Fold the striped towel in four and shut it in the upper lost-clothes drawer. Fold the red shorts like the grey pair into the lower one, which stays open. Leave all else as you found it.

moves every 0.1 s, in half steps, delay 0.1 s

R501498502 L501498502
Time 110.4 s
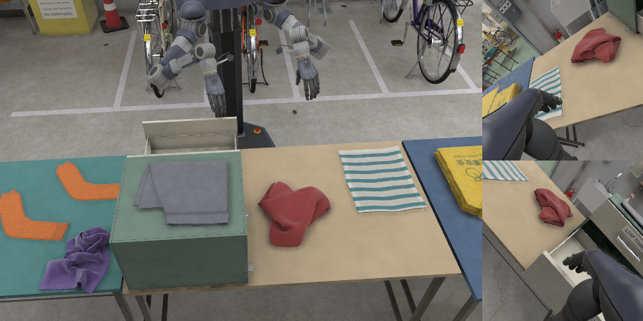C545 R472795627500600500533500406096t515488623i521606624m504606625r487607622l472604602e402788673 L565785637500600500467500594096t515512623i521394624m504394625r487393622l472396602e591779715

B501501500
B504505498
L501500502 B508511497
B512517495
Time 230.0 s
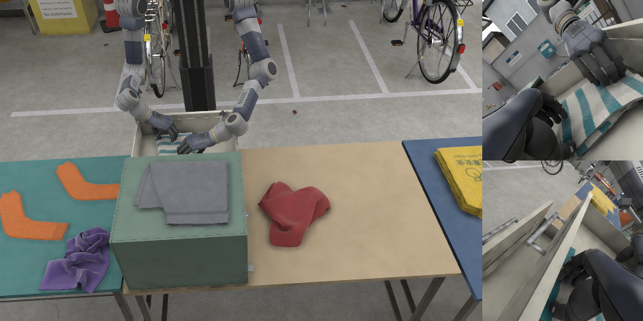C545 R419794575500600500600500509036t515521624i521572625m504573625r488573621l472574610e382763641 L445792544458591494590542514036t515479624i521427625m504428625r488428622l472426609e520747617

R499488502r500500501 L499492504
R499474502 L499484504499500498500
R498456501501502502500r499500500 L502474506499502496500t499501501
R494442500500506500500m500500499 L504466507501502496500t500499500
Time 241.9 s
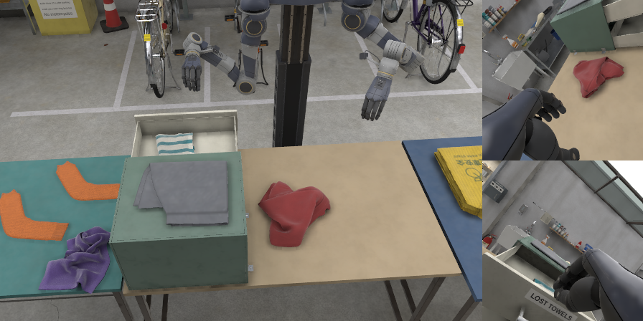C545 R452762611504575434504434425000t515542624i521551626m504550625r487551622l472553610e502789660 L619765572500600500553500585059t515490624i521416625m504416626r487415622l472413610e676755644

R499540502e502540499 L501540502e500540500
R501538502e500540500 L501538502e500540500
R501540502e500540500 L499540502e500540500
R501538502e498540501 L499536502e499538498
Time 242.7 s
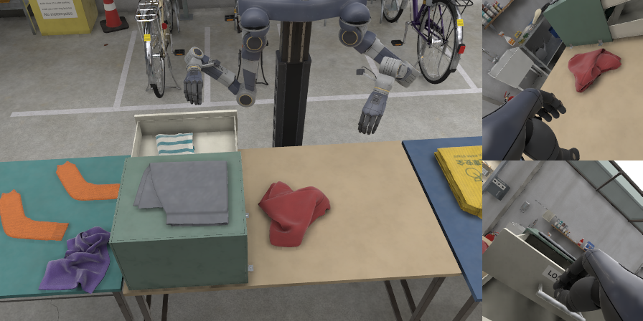C545 R451779611504575434504434425000t515542624i521551626m504550625r487551622l472553610e502807659 L619782572500600500553500585059t515490624i521416625m504416626r487415622l472413610e676772644

R501520502e492530500 L501518504e503524495
R501508502e496514501 L501508502
hold
hold
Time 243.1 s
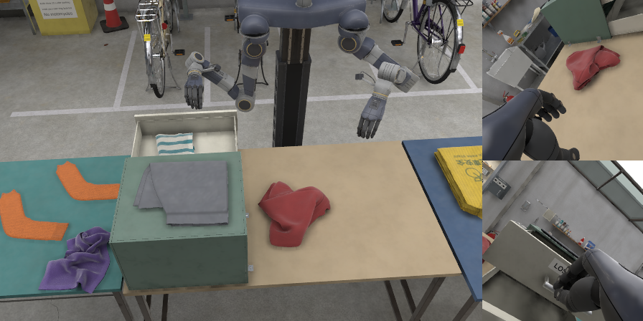C545 R452784611504575434504434425000t515542624i521551626m504550625r487551622l472553610e501813660 L619787572500600500553500585059t515490624i521416625m504416626r487415622l472413610e676778643

hold
hold
R496500493
R493500481
R490500470
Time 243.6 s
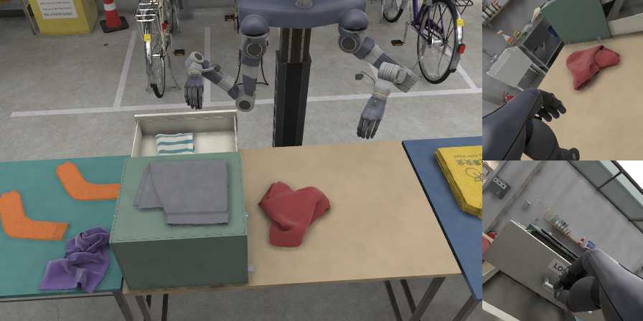C545 R451784610504575434504434425000t515542624i521551626m504550625r487551622l472553610e501813660 L619787572500600500553500585059t515490624i521416625m504416626r487415622l472413610e676778643

R485500463
R485500461
R485498463498500501500
R487498468
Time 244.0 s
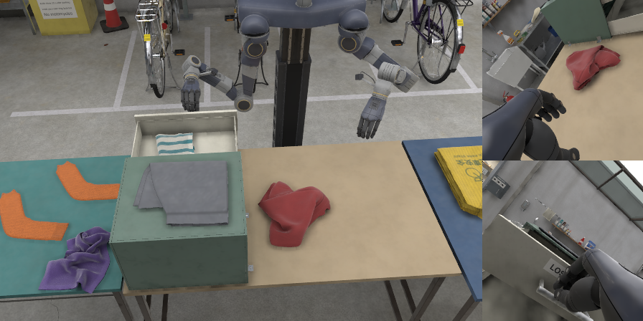C545 R448784602504575434504434425000t515542624i521551626m504550625r487551622l472553610e498813659 L619787572500600500553500585059t515490624i521416625m504416626r487415622l472413610e676778643

R492500477
R497500488
hold
hold
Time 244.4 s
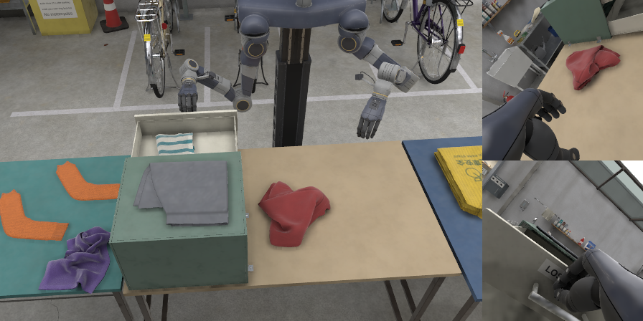C545 R446784596504574433504433426000t515542624i521551626m504550625r487551622l472553610e497813658 L619787572500600500553500585059t515490624i521416625m504416626r487415622l472413610e676778643

hold
R499498496
R501498489
R501500481
R501500475
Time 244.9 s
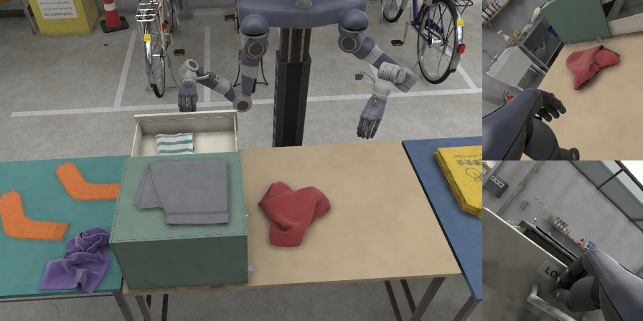C545 R446784595504574433504433426000t515541624i521551626m504549625r487551622l472553610e496813658 L619787572500600500553500585059t515490624i521416625m504416626r487415622l472413610e676778643

R502502464i500498499m500503501
R504502455t500504499
R505504449
R505502445i499497499
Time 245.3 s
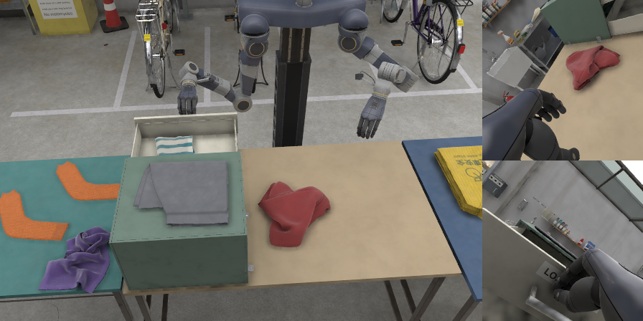C545 R447783589503574433504433426000t515541624i522551626m504546623r487551622l472553610e496812657 L619787572500600500553500585059t515490624i521416625m504416626r487415622l472413610e676778643

R505502443
R505502443
R507502444
R507502444
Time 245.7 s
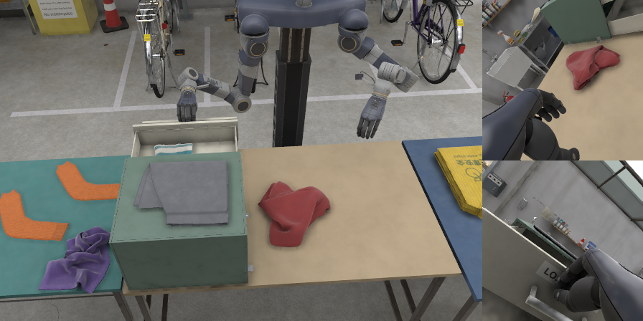C545 R447783578504574433504433426000t515541625i521551626m504546623r487551622l472553610e494812655 L619787572500600500553500585059t515490624i521416625m504416626r487415622l472413610e676778643

R507502442
R507502442
R507502444
R507502444
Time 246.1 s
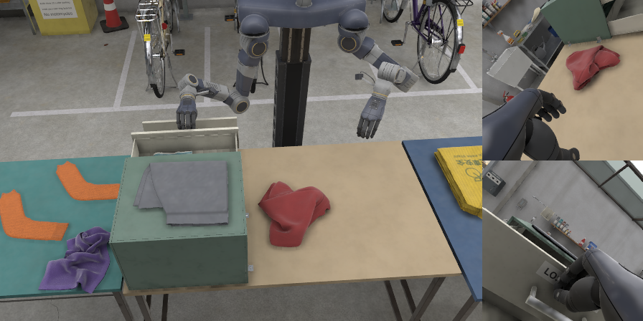C545 R448783566504574433504433426000t515541625i521551626m504546623r487551622l472553610e491811652 L619787572500600500553500585059t515490624i521416625m504416626r487415622l472413610e676778643

R507502444
R507502444
R507502444e479490485
R507502444
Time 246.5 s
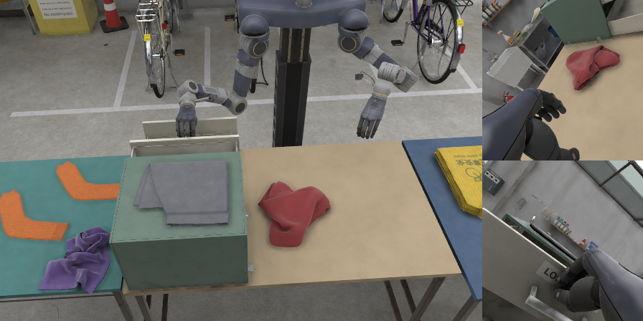C545 R448783555504574433504433426000t515541625i521551626m504546623r487551622l472553610e488809648 L619787572500600500553500585059t515490624i521416625m504416626r487415622l472413610e676778643

R506502448
R507502452
R508502460
R505502467
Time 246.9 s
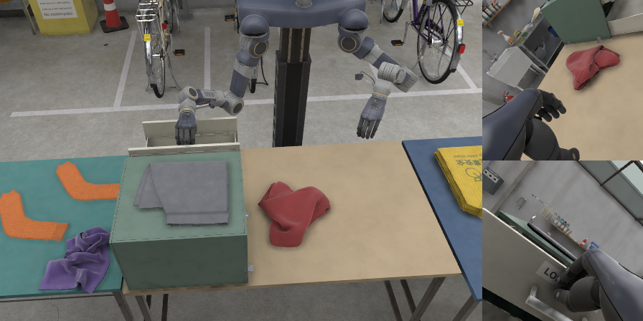C545 R449783544504574433504433426000t515541625i521551626m504546623r487551622l472553610e484807645 L619787572500600500553500585059t515490624i521416625m504416626r487415622l472413610e676778643

R505502474
R505502480
R505502482
R506502484
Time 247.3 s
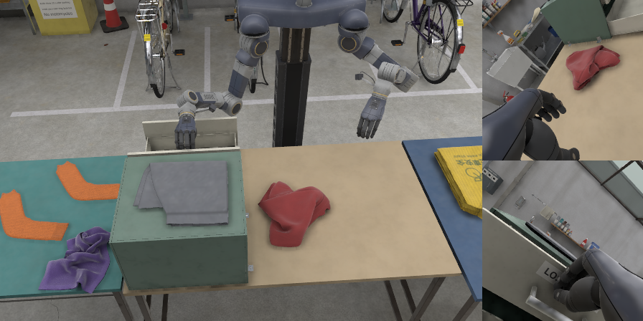C545 R449783539504574433504433426000t515541625i521551626m504546623r487551622l472553610e483806642 L619787572500600500553500585059t515490624i521416625m504416626r487415622l472413610e676778643

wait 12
Rt501504498
hold
hold
R504502493
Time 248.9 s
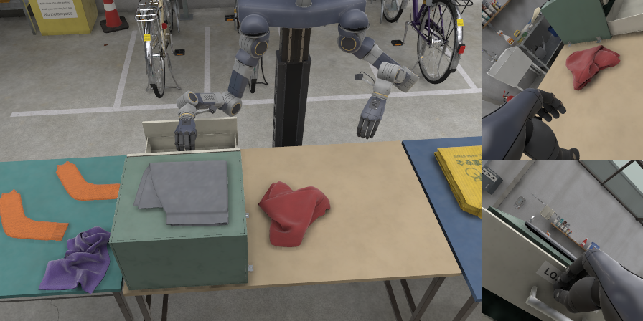C545 R449783537503574433504433426000t515541624i521551626m504546623r487551622l472553610e482806642 L619787572500600500553500585059t515490624i521416625m504416626r487415622l472413610e676778643

R505502488
R504502486
R504502486
R505502488
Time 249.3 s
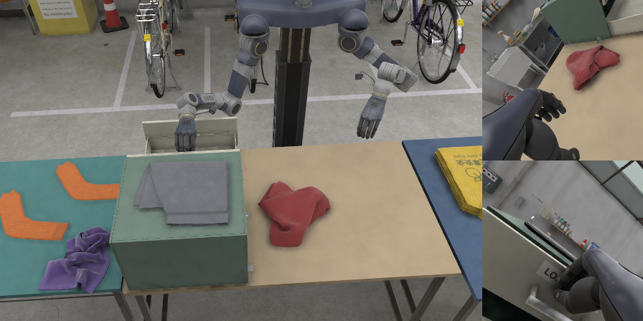C545 R449783536503574433504433426000t515540624i521551626m504546623r487551622l472553610e482805641 L619787572500600500553500585059t515490624i521416625m504416626r487415622l472413610e676778643

R506502490
R506502490
R505504488i500498499
hold
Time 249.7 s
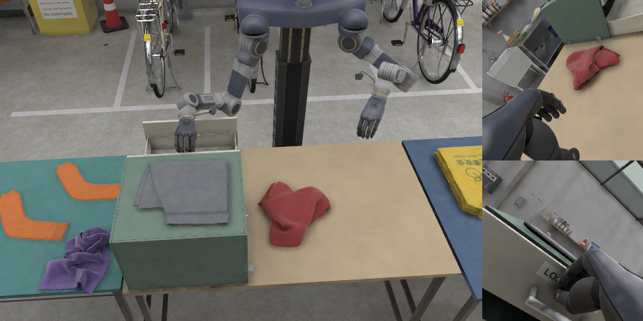C545 R449783535503574433504433426000t515540624i521550625m504544622r487550621l472553610e482805640 L619787572500600500553500585059t515490624i521416625m504416626r487415622l472413610e676778643

Rm499506503
hold
hold
R503500503504498499500i500499500 L497502490500498500500
R504494515506498500500 L495502483500496500500
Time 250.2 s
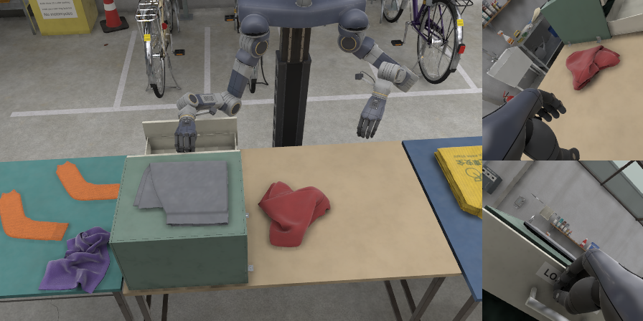C545 R449783535503574433504433426000t515540624i521550625m504544622r487549621l472553610e482805640 L619787572500600500553500585059t515490624i521416625m504416626r487415622l472413610e676778643

R505486532508498500500t500504499 L491504475500494500500
R507480548510498499500 L491506474500492500500
R509480554513498501500t500501499i500499499m500502500r500502500l500502500 L488506470500490500500
R516486550513496503500t500497500i500503500m500505500r500504500l500504500 L485506467498488501500
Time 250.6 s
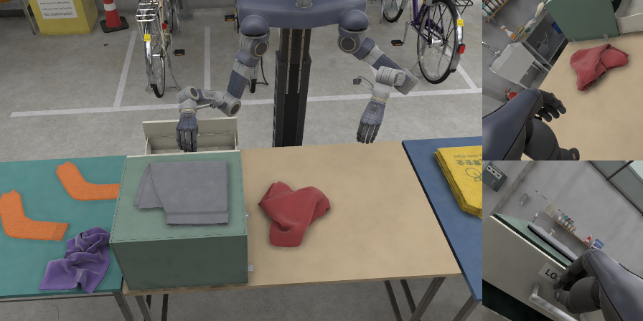C545 R451781542504578438505438422000t515541624i521551626m503550625r487551621l472553610e481805641 L617788566500600500548500588059t515490624i521416625m504416626r487415622l472413610e675777639

R525490545515496502500t500492500i500509500m500509500r500508500l500505500 L482510464498490501500
R537492542515496500500t500494501i500506500m500507501r500506500l500505500 L482512464500490500500
R545492542515496500500t500492501i500508500m500508501r500507500l499508500 L482512466500488500500
R553492541515494502500r500505500l500506500 L483512467500488500500
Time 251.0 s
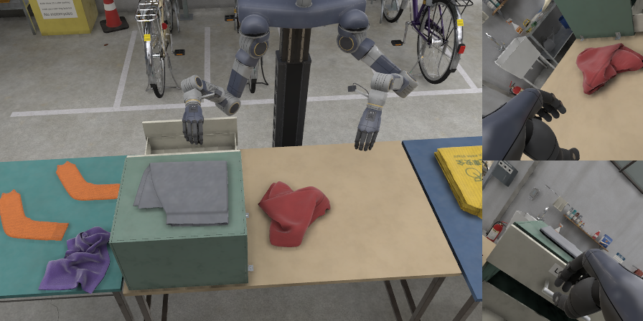C545 R457779552505584447507447416008t515535624i521558626m503558625r487558621l473558610e481805643 L613791558500600500541500591059t515490624i521416625m504416626r487415622l472413610e672776632

R558492538515494502500t500494500i500506500m500506500r500506500l500507500 L483514469500490500500e486492473
R561494533515496502500t500497500i500503500m500503500e494498502 L481514470498490499500
R562494528515496502500t500496500i500505500m501505500r500505500l500506500 L479512470498488501500
R563496524515496500500 L479514470500488500500
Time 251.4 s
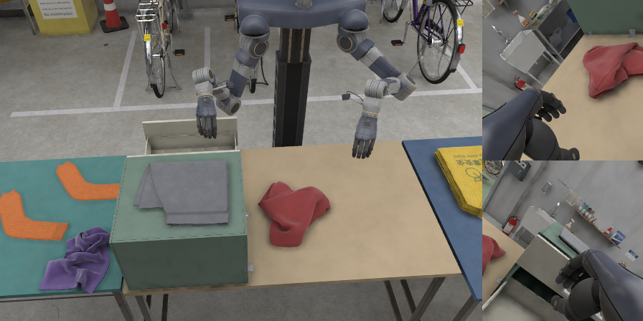C545 R472778561505591458511458410021t515529624i521564626m504564626r487565621l472567610e481806644 L608794549500600500532500595059t515490624i521416625m504416626r487415622l472413610e667775625

R563496516515494500500t500495500i500505500m500505500r500505500l500505500 L479514470500488500500
R561498510515494502500t500497500m500503500r500503500 L478514473498490501500
R558500509515494502500t501496500i500504500m500504500r500504500l500504500 L478516475498490501500
R558504507515494502500r500503500 L477516477500490500500r500501500
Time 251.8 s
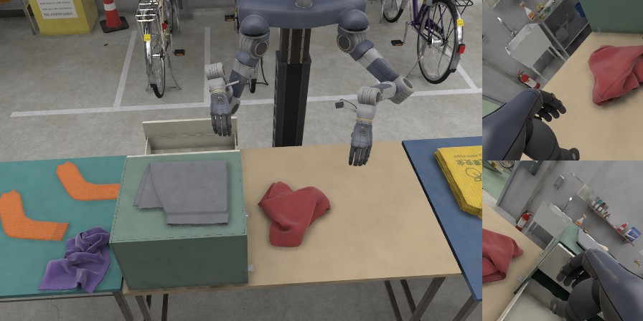C545 R484778563505594468515467407029t514525624i521569626m504569626r487569621l472571610e480805641 L604797544500600500525500597059t515490624i521416625m504416626r487415622l472413610e664775620

R559508504513492503500t500496500i500503500m500503500r500504500l500503500 L478516479500490500500
R559512502514492504500i500503500m500503500l500503500 L476516480498490499500t500499500i499500500r500502500l500502500
R559516504516492504500t500496500i500503500m500503500r500503500l500503500 L474518480498490501500t500494500i499503500m500502500
R561520504513492503500t500497500i500503500m500503500r500503500l500503499 L476518480500490500500t500498500r500502500
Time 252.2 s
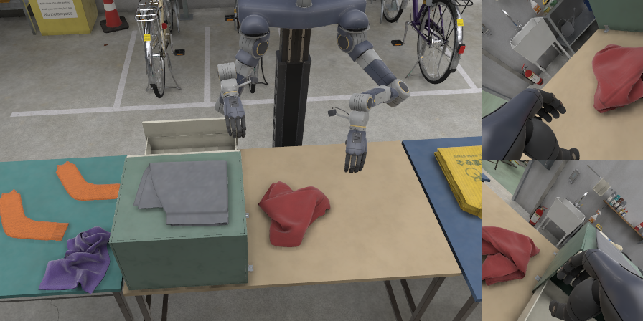C545 R497780564504598479521478405036t515521624i521572626m504573626r487573621l473575610e480803636 L598801538500600500517500598059t515490624i521416625m504416626r487416622l472415610e658775616

R561524504513494503500t500497500i500503500m500503500r500503500l500503499 L476520480500490500500t500496500l500501500e475494478
R561528504513494503500t500497500i500503500m500503500r500503500l500503500 L472520481500492500500t500500499m500502500r500502500l500502500
R563530503513492503500t500497500l500503500 L470522483500492500500t500496500i500502500
R564534505513492503500t500497500i499503500m500503500r500503500l500503500 L471522485498490501500t500501500i501500500m500501500r500502500
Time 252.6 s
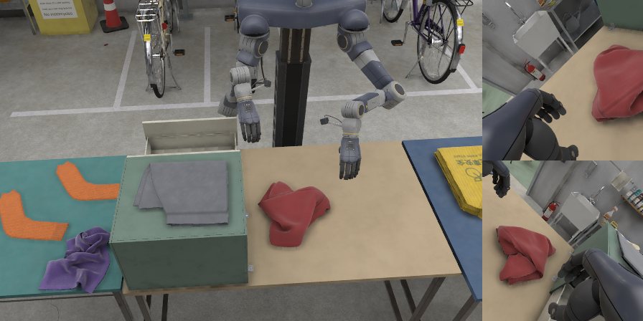C545 R510786564503599489526489404043t515518624i522576626m504576626r487577621l473579609e483803632 L592806534500600501511499599052t515486624i521419625m504418626r487418622l472417610e653775611

R557532505513494503500e509498487 L473520487498492501500t500500501i500501500m500501500
R551528505511494503500t500498500i500502500m500502500r500502500l500502500 L476518488500494500500t499500500l500501500
R540522503509494502500 L481514491500494500500t500499500i500501500m500501500
R530516502506496500500i500501500 L486510496t500500499m500501500
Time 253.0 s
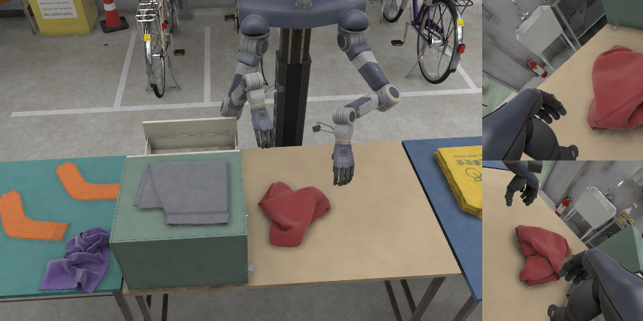C545 R523794565501600500531499405049t515515624i521579626m504579626r487579621l473582609e486803629 L586811530500600501504499600050t515485625i521420625m504420626r487420622l472418610e646776608

R516508504 L494504500498498501500
Lt500501500
hold
hold
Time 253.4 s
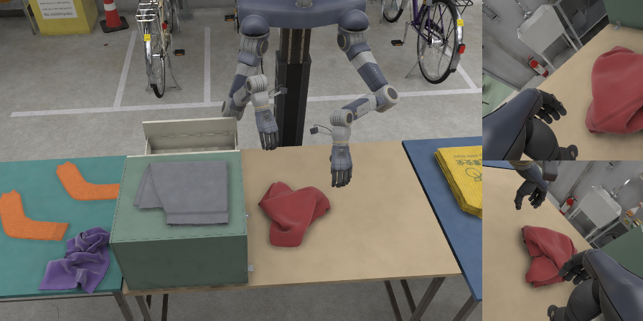C545 R525795565501600501532500405049t515515624i521579626m504579626r487579621l473582609e487803629 L585812530500600500503500600051t515486624i521420625m504420626r487420622l472418610e645776607

L501500502
hold
R500500500
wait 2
R501498502
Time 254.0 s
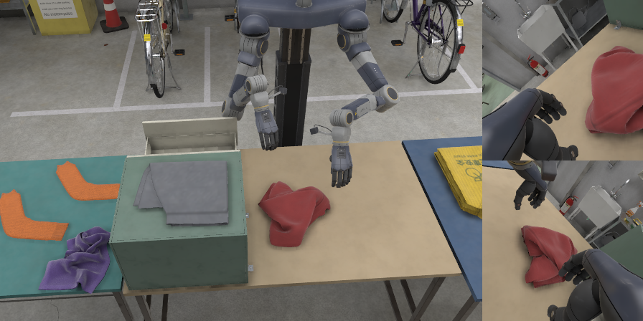C545 R525795565501600501532500405049t515515624i521579626m504579626r487579621l473582609e487803629 L585812530500600500503500600051t515486624i521420625m504420626r487420622l472418610e645776607

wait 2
Re486494496
Re463482494
Re448472494
R499498502e445466495
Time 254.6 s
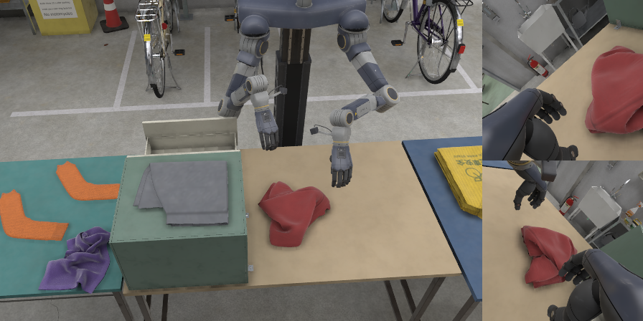C545 R525795565501600501532500405049t515515624i521579626m504579626r487579621l473582609e480800628 L585812530500600500503500600051t515486624i521420625m504420626r487420622l472418610e645776607

Re443462495
Re441456496
Re441450496
Re445448495
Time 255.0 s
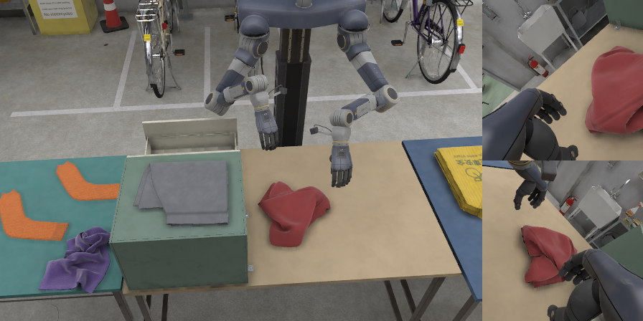C545 R525795565501600501532500405049t515515624i521579626m504579626r487579621l473582609e470793628 L585812530500600500503500600051t515486624i521420625m504420626r487420622l472418610e645776607

R501500502500500500500e465464495
Re489486497
hold
hold
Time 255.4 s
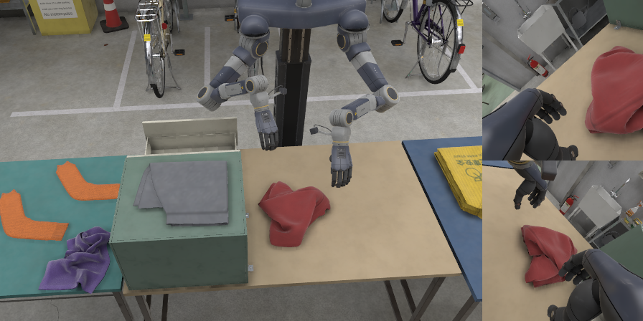C545 R525795565501600501532501405049t515515624i521579626m504579626r487579621l473582609e462786627 L585812530500600500503500600051t515486624i521420625m504420626r487420622l472418610e645776607

L496502501t500499500i500501500r500501500
L490506501500498500500m500501500r500502500l500501500
R501498502 L482512501500496500500t500494500i500503500m500502500
L479518500500496500500t500498500i500502500m500502500r500502500l500502500
L477522500500494500500t500496500i500503500
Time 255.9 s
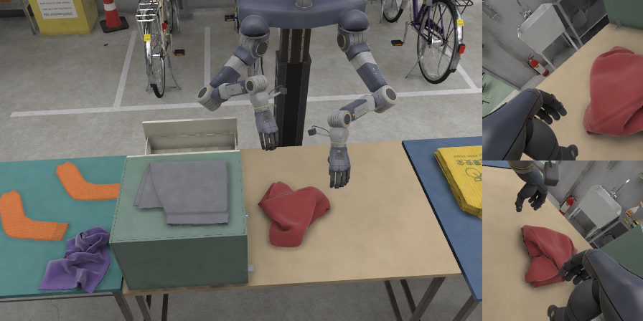C545 R525795565501600501532501405049t515515624i521579626m504579626r487579621l473582609e462786628 L583813529500600500501500600048t515485624i521421626m504421626r487421622l472419610e643777607

L477524500500494500500t500501500i500501500r500502500l501502500
L479524500499494498500t500495500i500503500m500502500e479500493
L485524500499494498500t500501500i500501500m500501500r500502500l500502500e482500495
L488526501500496500500t500495499i500503499m500502499e485504498
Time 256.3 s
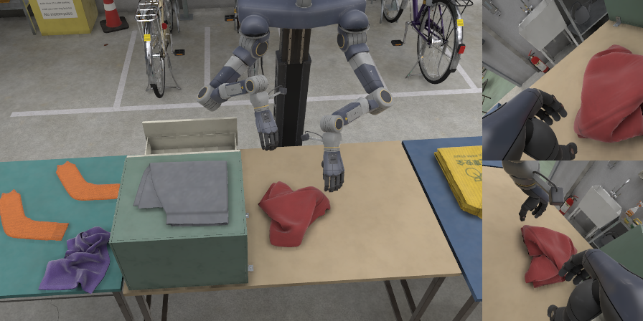C545 R525795565501600501532501405049t515515624i521579626m504579626r487579621l473582609e462786628 L578819529500600500497500600044t515482624i521424626m504423626r487423622l473421610e638777605

L490528501500496500500t500501500i500499500m500501500
L492530502i500499500
L494530502
L496528501
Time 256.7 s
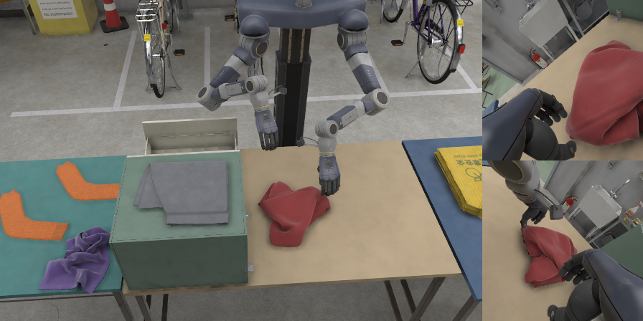C545 R525795565501600501532501405049t515515624i521579626m504579626r487579621l473582609e462786628 L576825529501600501494499600041t515480624i521425625m504424625r488424622l472422610e635779605

L497526503
L499522502
L501516502
hold
